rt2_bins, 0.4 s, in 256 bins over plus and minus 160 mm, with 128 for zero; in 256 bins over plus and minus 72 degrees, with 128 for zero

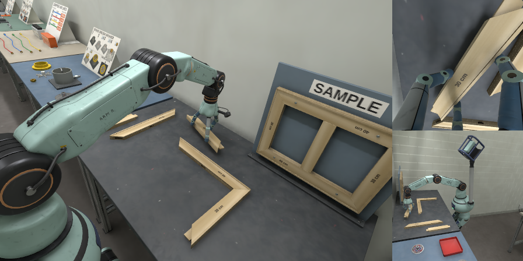R 652 98 54, 0 0 -100, -96 29 0, 102, tips 0 -18 148, 70 39 147, -69 39 148. Base. Camera -4 -428 629, 61 55 -57, 71 -70 8

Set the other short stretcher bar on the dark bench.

0 74 139 144 127 127 96 98 128 128 128 128 128 128 128 128 128 128 128 128
